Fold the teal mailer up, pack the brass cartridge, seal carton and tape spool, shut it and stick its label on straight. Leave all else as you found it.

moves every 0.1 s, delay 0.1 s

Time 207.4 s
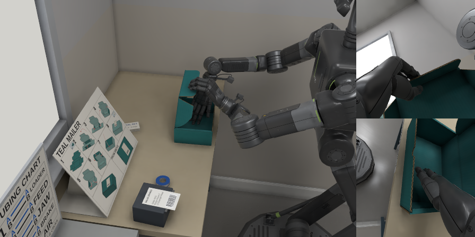C536 R536765633517594528445533423030t555604575i527643597m505655600r483645597l461621588e613713655 L517714603410516541516599498019t515471624i523437628m504437625r486437622l473437609e558702511

L500494500499500493500t500515500i497480496m501481500r502483499l500485500
L501491499499500490500t500509500i499493500m500487500r501489500l499489500
Rm497470523 L503489499498500488500t500503500i500502502m500496500r500495500l500492499
L507487497498499488500m500502500l500497500
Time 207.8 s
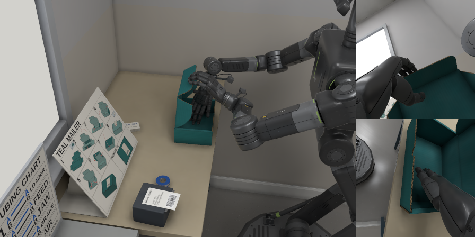C536 R536765633517594528445533423030t555604575i527643597m505655600r483645597l461621588e613712655 L518711603412527540528596496056t515487624i520416624m504416625r488418621l472418609e557701508

Rm497471523 L512485495497498488500i500503501r500501500l501500500
L515485494497497488500l500501500e496495496
L517484493497497488500l500501500e496495498
L517484492497497487500e498496500
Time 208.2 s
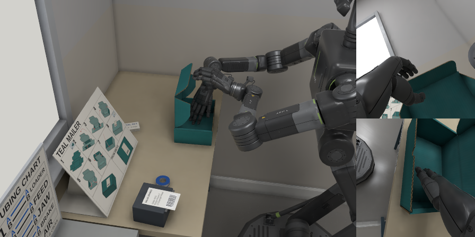C536 R536765633517594528445533423030t555604575i527643597m505655600r483645597l461621588e613712655 L524705601418544536545589494052t515487624i521419625m504419625r488419621l473417609e556699505

L516485492497497488500e499497502
Rm497471523 L510490495497498492500
Rm497472523
hold
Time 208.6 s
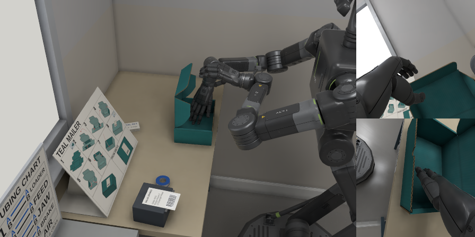C536 R536765633517594528445533423030t555604575i527643597m504655600r483645597l461621588e613712655 L531701598424556532557582492052t515487624i521420625m504419625r488419621l473417609e555698505

hold
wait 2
L497500501
hold
hold
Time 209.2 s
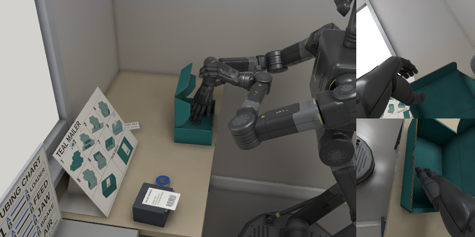C536 R537765633517594528445533423030t555604575i527643597m504655600r483645597l461621588e614712655 L530701598424556531557582492052t515487624i521420625m504419625r488419621l473417609e555697506

hold
R503507501 L508509486496497488500
R500498496 L516516472492495476500
R497491493 L518513467490496472500e502507489
R496487491m499477517 L515503469490497472500e499500492
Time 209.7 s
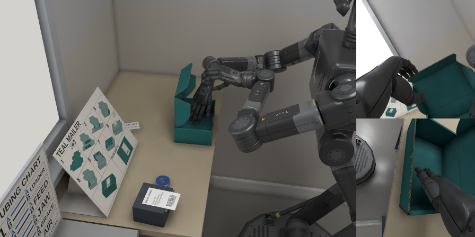C536 R536763632519594530446535424028t555604575i527643597m503650606r483645597l461621588e611712654 L534705592433570525570570490052t515487624i521420625m504419625r488419621l473417609e556700504

R494483490m500480513 L509485473489501471500e495491496
R496479491504501496500m501491506 L502469478488505472500e487475499
R511468499500501500500m502512492 L498456481487508473500e479453499
R528460510496503503500m502522485 L497452483488509476500e478442497
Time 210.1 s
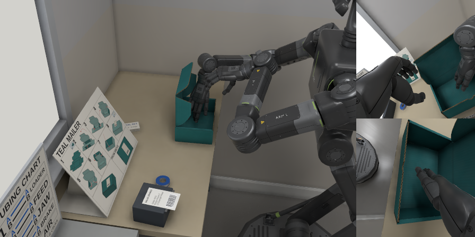C536 R533756629525591534447542427016t555604575i527643597m502626624r483645597l461621588e605710652 L539701581468594512592534480052t515487624i521420625m504419625r488419621l473417609e553696501

R538459518494506504500m501519485 L500467490493506485500e487460497
R542463521493509505500m501510491 L502488496497502494500
R545470524492516507500m500506493
R544479525491523509500m500505494
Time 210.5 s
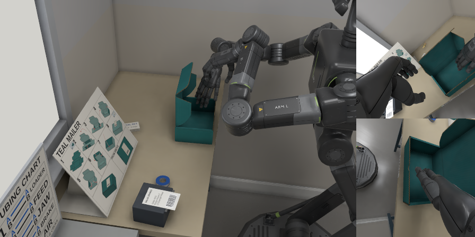C536 R547740635521594525439533428027t555604575i527643597m504648607r483645597l461621588e620706664 L539688576492600503595509470052t515487624i521420625m504419625r488419621l473417609e547680500

R535481525491526511500
R523481524491525512500e562478516
R507480523492524514500e547489505
R495480524493523516500
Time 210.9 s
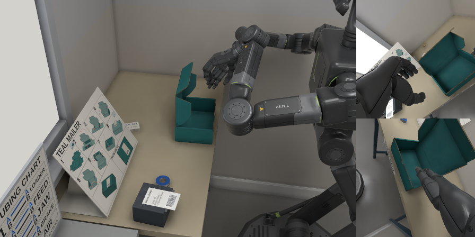C536 R561732645510599506413512452029t555604575i527643596m504653602r483645597l461621588e649697674 L539688576492600503595509470052t515487624i521420625m504419625r488419621l473417609e547680500

R488480524495523517500
R486482523496521516500
R491489514498513510500
hold
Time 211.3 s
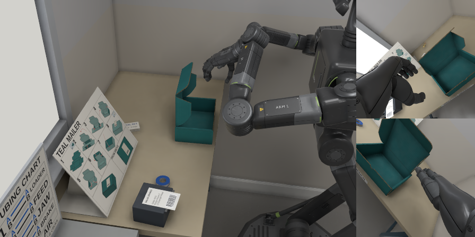C536 R556724655486599497402486483029t555604575i527643596m504653602r483645597l461621588e660701671 L539688576492600503595509470052t515487624i521420625m504419625r488419621l473417609e547680500

R500499499
hold
hold
hold
L502499498
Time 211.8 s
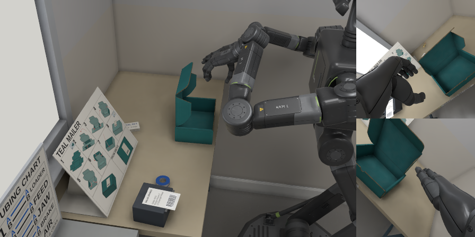C536 R555723657483599498402483487029t555604575i527643596m504653602r483645597l461621588e661702670 L539688576492600503595509470052t515487624i521420625m504419625r488419621l473417609e547680500

R501498497 L503498498
L503498498
hold
hold
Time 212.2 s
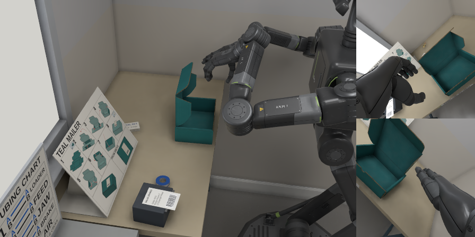C536 R556723656483599498402483487029t555604575i527643596m504653602r483645597l461621588e661702670 L539688576492600503595509470052t515487624i521420625m504419625r488419621l473417609e547680500

hold
Rt502499500i500499501l500500499
Rt516486508i498493509m500496505r500499502
Rt523459526i496480519m500482515r501492509l501500500
Rt505430542i495471522m500473518r503478518l504496504
Rt465413541i496473517m500463516r504473518l507493507
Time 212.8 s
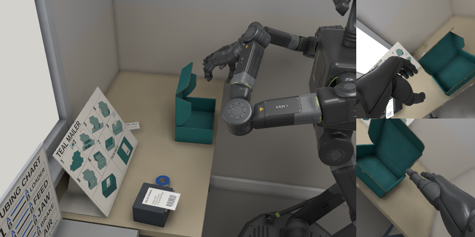C536 R556723656483599498402483487043t576578592i524630611m504641613r483639604l462619591e661702670 L539688576492600503595509470052t515487624i521420625m504419625r488419621l473417609e547680500

Rt445426523i498482509m500474509r503474514l509488510
Rt454459507m500483504r502483507
Rt477478497
Rl501498502
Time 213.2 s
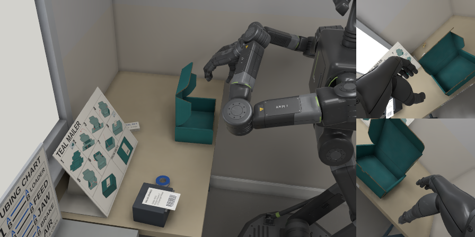C536 R556723656483599498402483487096t520493625i521606624m504607625r487608621l471605601e661702670 L539688576492600503595509470052t515487624i521420625m504419625r488419621l473417609e547680500

Rt495495498
Rl501499501
Rl501500500
B500501497
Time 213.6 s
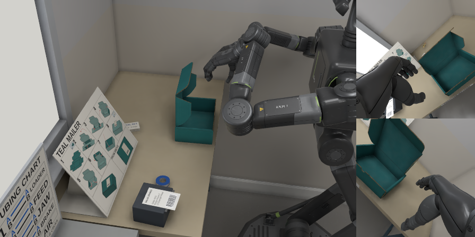C536 R556723656483599498402483487096t516488623i521606624m504607625r488607622l472604602e661702670 L539688576492600503595509470052t515487624i521420625m504419625r488419621l473417609e547680500

B501502491
B502503483
B503505475
B503507468
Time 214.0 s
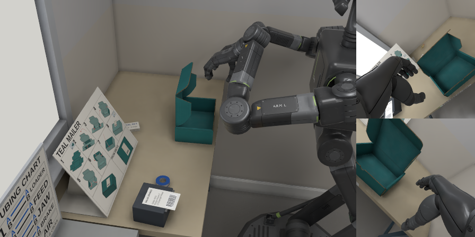C536 R559723658483599498402483491096t515488623i521606624m504607625r488607622l472604603e663702669 L540688578492600503594509467052t515487624i521420625m504419625r488419621l473417609e546680502

B504508461
B505509454
B506511448
B506512441
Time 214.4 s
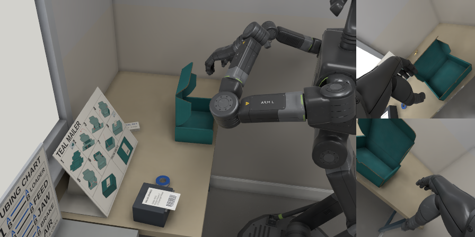C536 R571723664483599501402483503096t515488623i521606624m504607625r488607622l472604603e675702663 L542688587492600504589509455052t515487624i521420625m504419625r488419621l473417609e539680510

B507513435
B507514432
B508515428
B508515424
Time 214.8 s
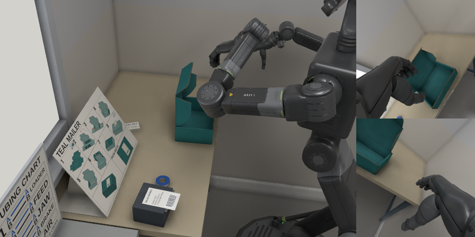C536 R591723670483599504404483523096t515488623i521606624m504607625r488607622l472604603e692702649 L548688600493600505578509438052t515487624i521420625m504419625r488419621l473417609e530680525

B509516421
B509516419
B509516418
L499500499 B509516417
